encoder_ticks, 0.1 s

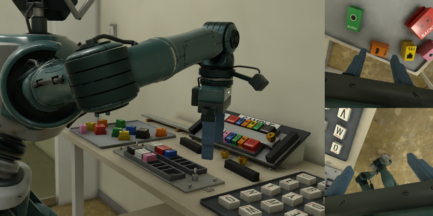R joints 127 75 -112 116 -75 99 72, 370 -345 212, 0 0 -100, -52 -86 0, 110. L joints 67 107 -82 89 -83 77 -75, 250 644 67, -2 0 -100, -83 -55 2, 50. Torso joints 319. Base. Camera 79 -1062 435, 24 95 -19, 97 -24 3
3497,2900,778,3372,1191,3171,2867,110,2814,3266,1111,3057,1100,2926,1193,50,319,0,0,2048

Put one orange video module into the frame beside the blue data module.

3497,2900,778,3372,1191,3172,2867,110,2801,3256,1081,3055,1103,2884,1169,50,319,0,0,2048
